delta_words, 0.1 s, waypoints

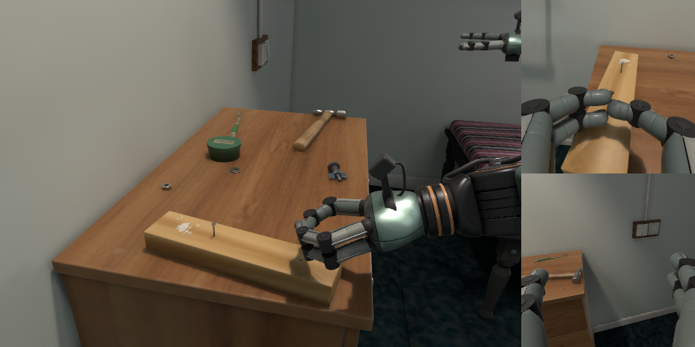R 563 139 1104, -90 7 44, 44 -1 90, 126, tips 0 -75 146, 12 74 147, -12 74 147. L 52 284 407, -93 32 18, 19 0 98, 0, tips 0 8 129, 12 -6 131, -12 -7 130. Camera 1311, 1 44 90, 100 -1 0

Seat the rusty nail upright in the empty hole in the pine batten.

R right 0 L down 1 near 2 tipaway 1 cw 3 tipleft 6t500498499i500502498m500502499
